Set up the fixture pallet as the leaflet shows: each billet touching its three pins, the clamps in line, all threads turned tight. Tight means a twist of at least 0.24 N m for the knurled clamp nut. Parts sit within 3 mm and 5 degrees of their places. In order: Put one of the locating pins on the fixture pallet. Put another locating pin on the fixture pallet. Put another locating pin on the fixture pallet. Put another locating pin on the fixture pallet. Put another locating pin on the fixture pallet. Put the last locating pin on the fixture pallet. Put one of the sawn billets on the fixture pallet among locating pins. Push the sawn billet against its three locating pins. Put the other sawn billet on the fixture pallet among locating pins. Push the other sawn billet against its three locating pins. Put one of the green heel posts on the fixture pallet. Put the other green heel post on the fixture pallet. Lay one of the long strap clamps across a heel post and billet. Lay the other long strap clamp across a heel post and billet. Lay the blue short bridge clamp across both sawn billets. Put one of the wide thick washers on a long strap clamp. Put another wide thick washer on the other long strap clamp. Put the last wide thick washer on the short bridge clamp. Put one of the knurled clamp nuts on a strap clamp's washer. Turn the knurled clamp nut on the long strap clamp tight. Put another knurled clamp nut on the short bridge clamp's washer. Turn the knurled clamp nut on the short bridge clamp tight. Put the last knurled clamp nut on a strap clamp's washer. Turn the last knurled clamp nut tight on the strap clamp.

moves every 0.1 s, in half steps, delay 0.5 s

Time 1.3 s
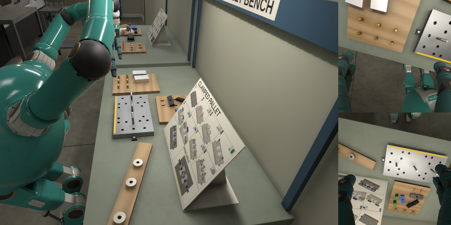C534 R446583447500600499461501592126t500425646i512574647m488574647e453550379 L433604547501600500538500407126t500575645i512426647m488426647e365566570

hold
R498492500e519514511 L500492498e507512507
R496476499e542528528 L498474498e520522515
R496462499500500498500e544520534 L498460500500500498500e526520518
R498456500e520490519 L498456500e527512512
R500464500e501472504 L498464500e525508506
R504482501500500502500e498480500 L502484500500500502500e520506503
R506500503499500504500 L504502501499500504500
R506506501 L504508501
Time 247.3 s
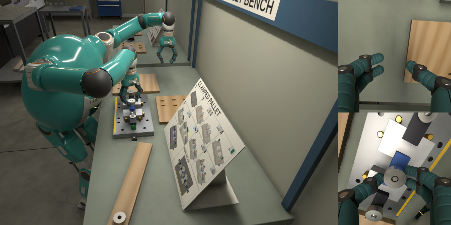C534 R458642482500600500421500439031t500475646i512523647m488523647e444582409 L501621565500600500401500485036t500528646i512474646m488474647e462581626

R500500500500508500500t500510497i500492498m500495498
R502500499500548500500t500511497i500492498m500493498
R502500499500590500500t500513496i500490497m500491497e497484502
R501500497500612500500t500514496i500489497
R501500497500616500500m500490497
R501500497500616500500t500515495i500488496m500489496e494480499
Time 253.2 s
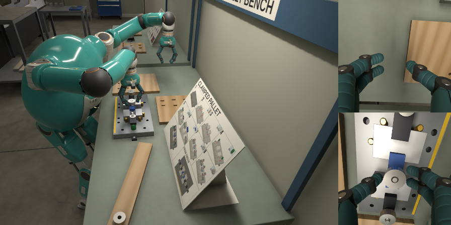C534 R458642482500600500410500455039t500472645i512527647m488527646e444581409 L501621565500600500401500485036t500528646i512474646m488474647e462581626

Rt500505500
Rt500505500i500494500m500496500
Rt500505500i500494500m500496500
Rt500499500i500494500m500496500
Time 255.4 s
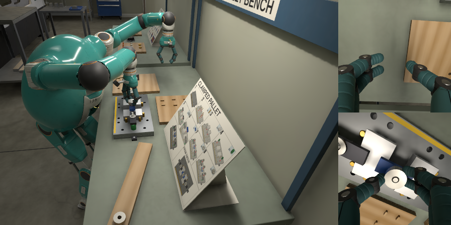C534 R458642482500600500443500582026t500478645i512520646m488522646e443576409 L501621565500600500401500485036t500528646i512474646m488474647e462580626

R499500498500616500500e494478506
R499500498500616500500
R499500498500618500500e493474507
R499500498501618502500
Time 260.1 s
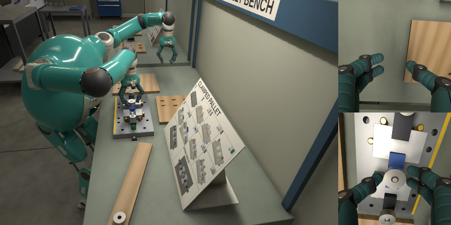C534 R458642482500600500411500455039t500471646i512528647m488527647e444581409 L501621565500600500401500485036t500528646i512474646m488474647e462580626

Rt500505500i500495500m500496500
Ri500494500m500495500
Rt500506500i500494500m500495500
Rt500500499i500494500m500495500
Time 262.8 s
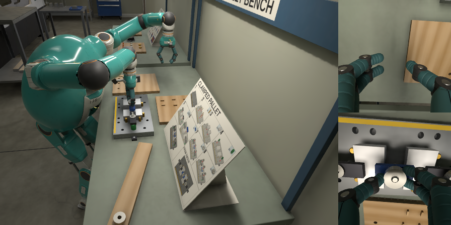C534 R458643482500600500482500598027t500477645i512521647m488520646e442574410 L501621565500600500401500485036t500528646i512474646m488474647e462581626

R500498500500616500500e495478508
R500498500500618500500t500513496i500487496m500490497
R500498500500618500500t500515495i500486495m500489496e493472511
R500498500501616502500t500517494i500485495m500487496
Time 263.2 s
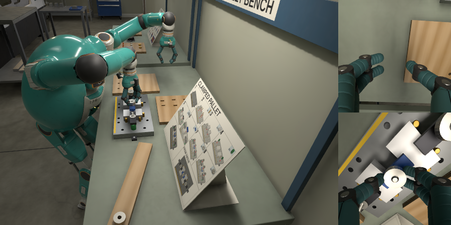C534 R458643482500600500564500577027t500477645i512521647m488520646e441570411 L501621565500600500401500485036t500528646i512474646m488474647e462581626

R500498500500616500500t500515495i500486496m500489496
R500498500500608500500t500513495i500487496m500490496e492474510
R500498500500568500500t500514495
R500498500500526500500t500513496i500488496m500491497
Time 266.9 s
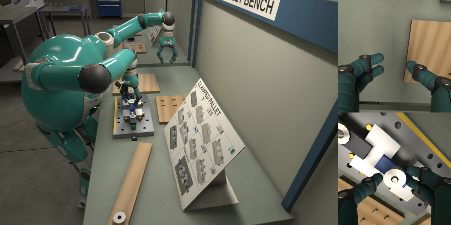C534 R458642482500600500416500554039t500472646i512528646m488527647e443578409 L501621565500600500401500485036t500528646i512474646m488474647e462581626

R498502501500434500500
R500500500500474500500
hold
hold
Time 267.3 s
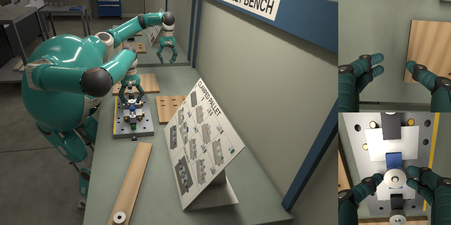C534 R458642482500600500403499474039t500472646i512528646m488527647e444581409 L501621565500600500401500485036t500528646i512474646m488474647e462581626

hold
hold
hold
R500502500
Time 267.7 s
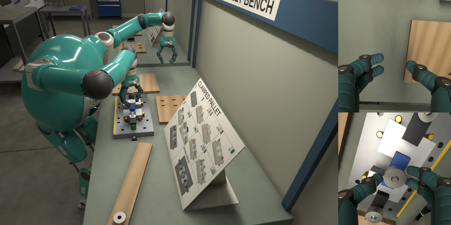C534 R458642482500600500421500439039t500472646i512528646m488527647e444583409 L501621565500600500401500485036t500528646i512474646m488474647e462581626

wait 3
Rt500505500i500495500m500495500
hold
Rt500505500m500495500
Rt500501500i500495500m500495500
Rm500495500
Rt500501500i500501500m500499500
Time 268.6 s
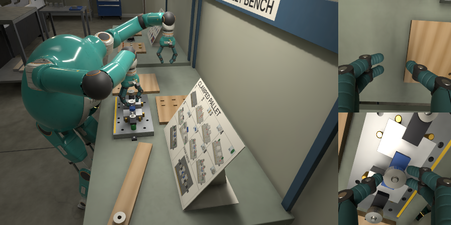C534 R458643482500600500420500439039t500472646i512528646m488527647e444583409 L501621565500600500401500485036t500528646i512474646m488474647e462581626

Rt500509497i500496498m500495498
Rt500517494i500490497m500490496
Rt500521492i500486496m500485495
hold
R499498498500526500500
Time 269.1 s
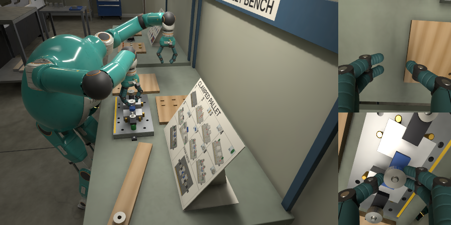C534 R458643482500600500420500439029t500475646i512522647m488521647e444583409 L501621565500600500401500485036t500528646i512474646m488474647e462580626

R499498498500570500500i500486495e496486498
R501500497500604500500
R501500497500616500500e496480500
R501498497500616500500
R500498496501616502500
R498500497501616502500e493482497
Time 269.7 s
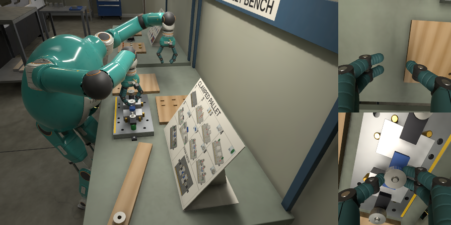C534 R458643482500600500409500459026t500478645i512521646m488520646e444582409 L501621565500600500401500485036t500528646i512474646m488474647e462581626

R498500497500616500500
R498498497498616501500
R498498497500618500500e495480503
R498500497500616500500
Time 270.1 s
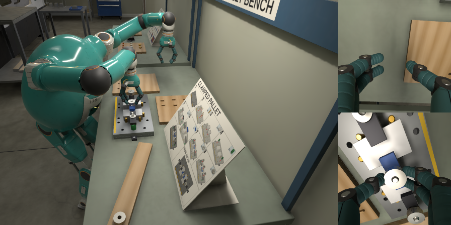C534 R458643482500600500405500532026t500478645i512520646m488521646e444580409 L501621565500600500401500485036t500528646i512474646m488474647e462581626

R497498499500616500500e495478503
R497498499501616502500
R497500499501616502500e494478501
R497500499500616500500
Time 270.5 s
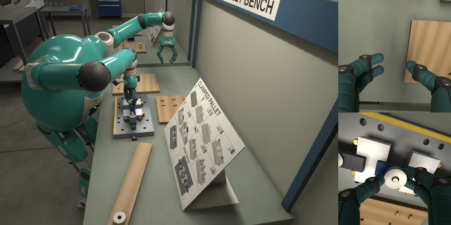C534 R458643482500600500473500596026t500478645i512521646m488521646e442575410 L501621565500600500401500485036t500528646i512474646m488474647e462581626

R497498499500616500500
R498498501500616500500e495478508
R498500501501616502500
R500500500501618502500e493474507
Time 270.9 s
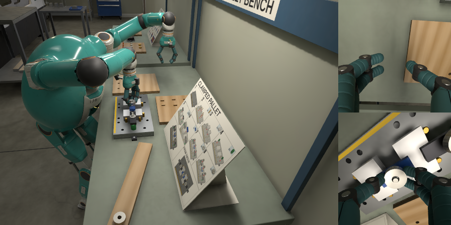C534 R458643482500600500546500589026t500478645i512521646m488521647e442572410 L501621565500600500401500485036t500528646i512474646m488474647e462580626

R500498500500618500500
R500498500500616500500
R500498500500614500500e495478510
R500498500500590500500
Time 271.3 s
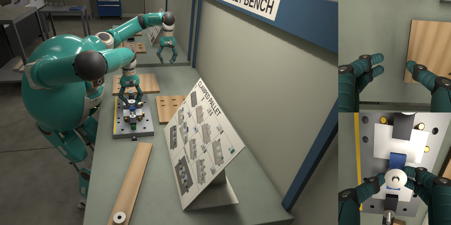C534 R457643482500600500597500524026t500478645i512521646m488521647e441568411 L501621565500600500401500485036t500528646i512474646m488474647e462581626

R500500500500546500500
hold
R500498500500502500500
hold
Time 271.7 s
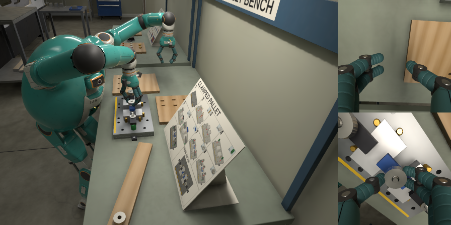C534 R457643482500600500575500434026t500478645i512521646m488521647e439562414 L501621565500600500401500485036t500528646i512474646m488474647e462581626

hold
Rm500485494
hold
hold
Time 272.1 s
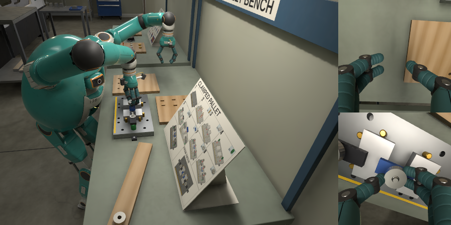C534 R457643482500600500560500420026t500478645i512521646m488521647e439561414 L501621565500600500401500485036t500528646i512474646m488474647e462581626

hold
R500496500500498500500t500509497i500493498m500492498
R500496500500492500500t500499500i500499500m500499500
R499498498500476500500t500499500i500501500m500501500
R499498498500454500500t500498500i500503500m500503500
R499498498500424500500t500497500i500504500m500504500e501510494
R500500500500398500500m500504500
R499502498500388500500t500498500
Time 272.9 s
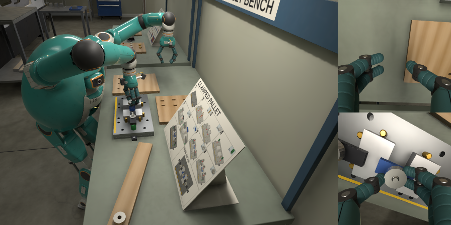C534 R457643482500600500561500421027t500477645i512521646m488521647e439561414 L501621565500600500401500485036t500528646i512474646m488474647e462581626

R499502498500384500500i500501500e505520492
R499500498500384500500t500499500i500501500m500501500
R500498500500384500500t500499500i500501500
R502500499500386500500i500501500
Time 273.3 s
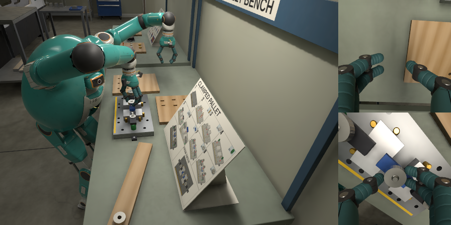C534 R457643482500600500593500463035t500473646i512525646m488525647e440564413 L501621565500600500401500485036t500528646i512474646m488474647e462581626

R502502499500386500500e505518497
R502502499499384498500
R502500499499384498500
R500498500500384500500e504516500
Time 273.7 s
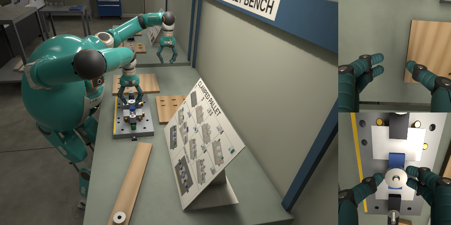C534 R457643482500600500589500546038t500472646i512527647m488527647e441569411 L501621565500600500401500485036t500528646i512474646m488474647e462581626

R501500502500384500500
R503500501500384500500
R503502501500384500500e504516500
R500500500499384498500
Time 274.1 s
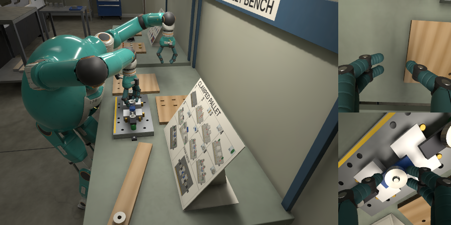C534 R458643481500600500534500594038t500472646i512527647m488527647e442572410 L501621565500600500401500485036t500528646i512474646m488474647e462581626

R498500501499386498500
R499502503500384500500
R501500502500392500500e504512502
R500500500500432500500
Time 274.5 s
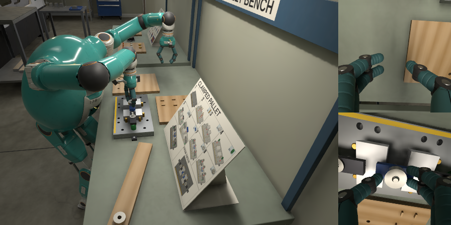C534 R458643481499600500452500588038t500472646i512527647m488527647e443576409 L501621565500600500401500485036t500528646i512474646m488474647e462581626

R500500500500474500500
hold
hold
hold
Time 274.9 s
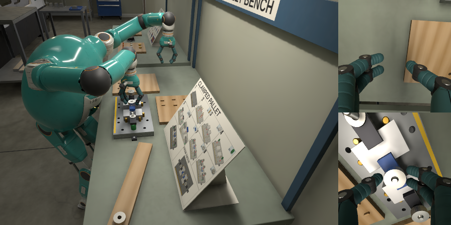C534 R458643482500600500402500521038t500472646i512527647m488527647e444580409 L501621565500600500401500485036t500528646i512474646m488474647e462581626

hold
Rt500505500i500495500m500495500
hold
Rt500505500i500495500m500495500
Rt500500499i500495500m500495500
Ri500495500m500499500
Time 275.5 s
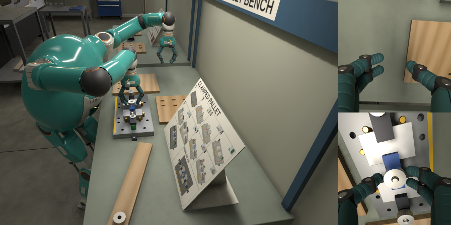C534 R458643482500600500400500501038t500472646i512527647m488527647e444580409 L501621565500600500401500485036t500528646i512474646m488474647e462581626

Rt500507498i500497499m500496499
Rt500517495i500491497m500490496
Rt500525491i500485494m500484494
R500500500500522500500t500525490i500483493m500482493
R499498498500560500500i500482493
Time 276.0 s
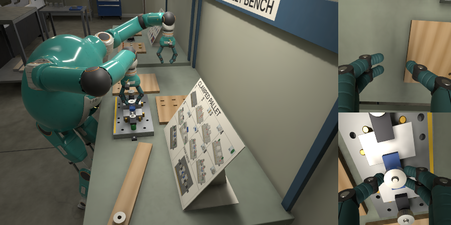C534 R458643482500600500400500501031t500474645i512521647m488522647e444580409 L501621565500600500401500485036t500528646i512474646m488474647e462581626

R499498498500586500500i500483494m500481493
R498498501500596500500t500521492i500485495m500483494e497482502
R498498501500598500500t500516494i500489496m500487495
R499498498500598500500m500487496
R499498498500598500500t500517494e496484500
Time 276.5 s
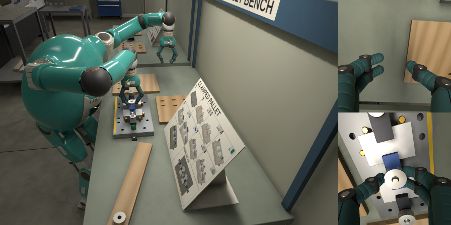C534 R458643482500600500400500507027t500477645i512521646m488521646e444580409 L501621565500600500401500485036t500528646i512474646m488474647e462581626

R498498501500598500500i500488496
R498500501500588500500
R500498500501572502500e497486502
R500498500501562502500
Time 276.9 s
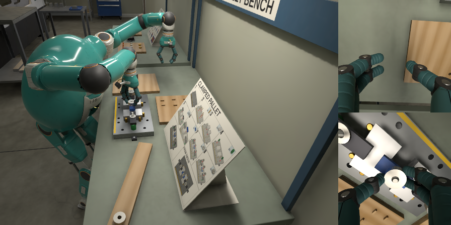C534 R458643482500600500426500568027t500477645i512521646m488521646e443578409 L501621565500600500401500485036t500528646i512474646m488474647e462581626

R500500500500556500500
R500498500500556500500
R500498500500556500500
R500500500500556500500e498488504
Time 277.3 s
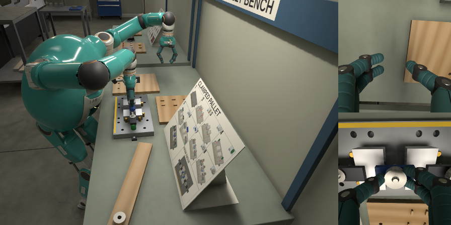C534 R458643482500600500487500599027t500477645i512521646m488522647e443575410 L501621565500600500401500485036t500528646i512474646m488474647e462580626

R498498501500556500500
R500498500500556500500
R500500500500558500500
R500498500500558500500e498486504
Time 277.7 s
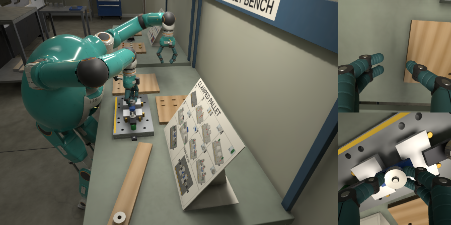C534 R458643482500600500535500594027t500477645i512521646m488522647e442573410 L501621565500600500401500485036t500528646i512474646m488474647e462581626

R500498500500556500500t500517494i500487496m500485495
R500498500500556500500t500520493i500485495m500483494
R500498500500556500500t500522491i500483494m500481493
R500500500500556500500t500523491m500480493e496484505
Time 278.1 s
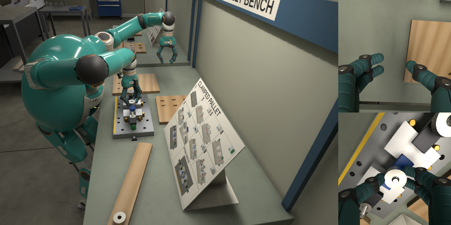C534 R457643482500600500566500575027t500477645i512521646m488522647e442571411 L501621565500600500401500485036t500528646i512474646m488474647e462580626

R500500500500558500500
R499498498500550500500
R499498498500534500500
R499498498500524500500
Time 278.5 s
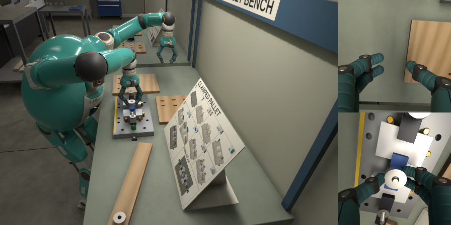C534 R457643482500600500591500542027t500478645i512521646m488522647e441569411 L501621565500600500401500485036t500528646i512474646m488474647e462581626

R499498498500520500500
R501500497500520500500
R501500497500520500500
R500500500500496500500
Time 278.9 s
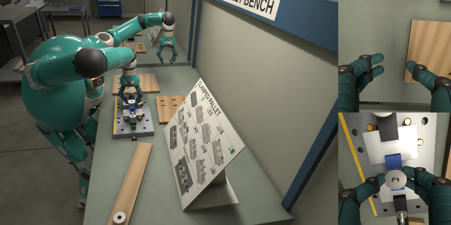C534 R457643482500600500600500501025t500478645i512519646m488522647e441566412 L501621565500600500401500485036t500528646i512474646m488474647e462581626

hold
hold
hold
hold
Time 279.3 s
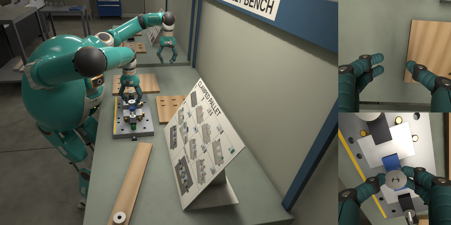C534 R457643482500600500599500488025t500478645i512519646m488522647e441566413 L501621565500600500401500485036t500528646i512474646m488474647e462581626

Rt500517494i500489496m500484495
Rt500506499i500496499m500494499
Rt500499500i500501500m500501500
Rt500498500i500502500m500502500
Rt500497500i500503500m500503500
Rt500496500i500504500m500504500
Rt500488500i500514500m500511500
hold
Ri500509500
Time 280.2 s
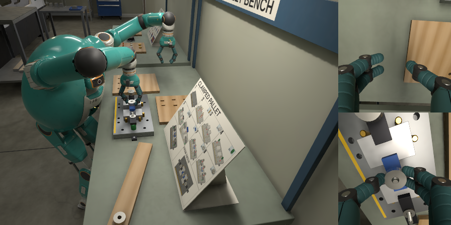C534 R457643482500600500599500490029t500476646i512521646m488524647e441566413 L501621565500600500401500485036t500528646i512474646m488474647e462581626

hold
R500496500
R500480500
R500464493
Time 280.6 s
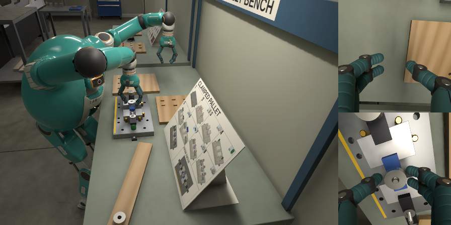C534 R457643482500600500599500490045t500468646i512529647m488531647e441566413 L501621565500600500401500485036t500528646i512474646m488474647e462581626

R501460457500502500500
R504468415500504500500
R507482390500506500500e429502419
R505492379500506500500e420508420
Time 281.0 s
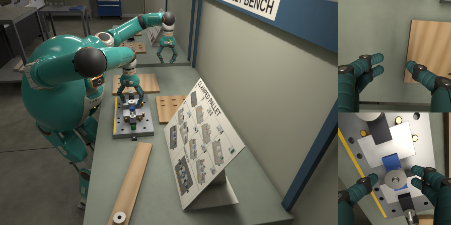C534 R457641482500600500599500490055t500464646i512535647m488535647e440565412 L501621565500600500401500485036t500528646i512474646m488474647e462581626

R504498377498506501500e417516422
R507500378498506501500e421518436
R507502378498506501500e420514446
R507500378498506501500
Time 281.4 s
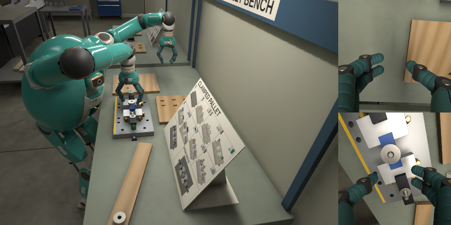C534 R458635471501600500599500488055t500464646i512535647m488536647e434564404 L501621565500600500401500485036t500528646i512474646m488474647e462581626

R506500376500506500500
R505500379499506498500
R504500377497506499500
R505500379498504501500
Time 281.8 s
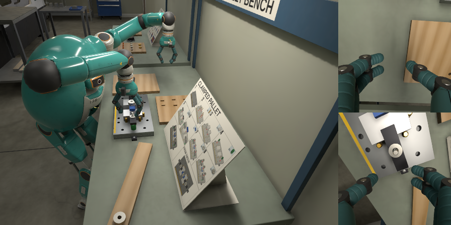C534 R459634445500600500599500483055t500464646i512535647m488536647e416566388 L501621565500600500401500485036t500528646i512474646m488474647e462581626

R507500378498504501500
R507500378497506499500
R505500379497506499500e476502496
R505500379500506500500
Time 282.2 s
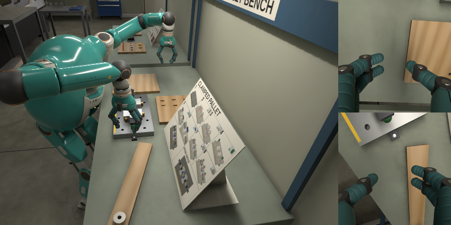C534 R461635419500600501598500479055t500464646i512535647m488536647e399570379 L501621565500600500401500485036t500528646i512474646m488474647e462581626

R505500379500506500500
R505500379497506499500
R506504381497506499500
R505510382498506501500
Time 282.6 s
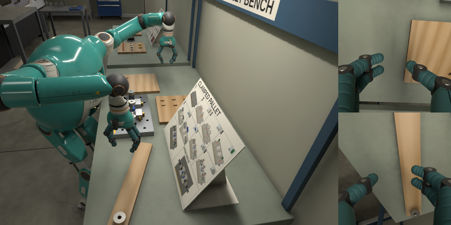C534 R462635389500600500597500475055t500464646i512535647m488536647e389573376 L501621565500600500401500485036t500528646i512474646m488474647e462581626

R506528388498506501500
R506546400497504499500e544520503
R504560434497504499500
R503560467
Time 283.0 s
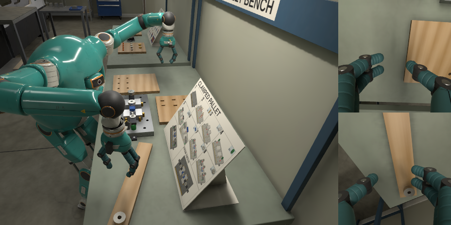C534 R463635363500600501596500471055t500464646i512535647m488536647e390575376 L501621565500600500401500485036t500528646i512474646m488474647e462581626

R501542490
hold
hold
hold
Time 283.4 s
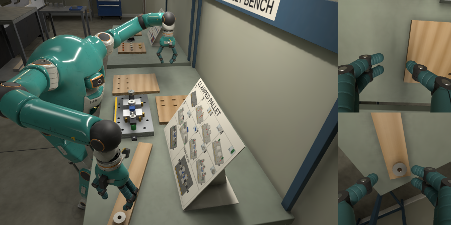C534 R464643343500600501594501467055t500464646i512535647m488536647e398580376 L501621565500600500401500485036t500528646i512474646m488474647e462581626

hold
hold
hold
R502502499
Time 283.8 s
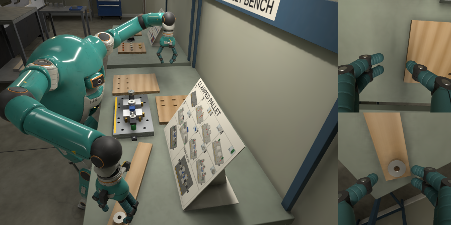C534 R464649342500600500594500467055t500464646i512535647m488536647e399582376 L501621565500600500401500485036t500528646i512474646m488474647e462581626

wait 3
R502508503t500505500i500495500m500494500
R505518504
R506528501t500505500i500495500m500494500
R503532501t500505500i500495500m500494499
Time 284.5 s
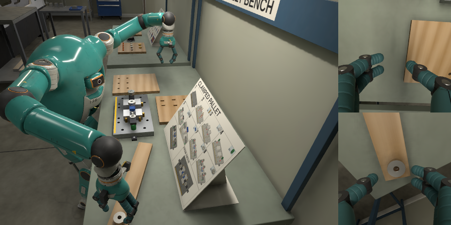C534 R465649341500600500594500467055t500464646i512535647m488536647e399582376 L501621565500600500401500485036t500528646i512474646m488474647e462581626

R500528500t500505500i500495500m500494499
R500520500t500505500i500495500m500494500
R500512500t500505500i500495500m500495500
Rt500505500i500495500m500495500
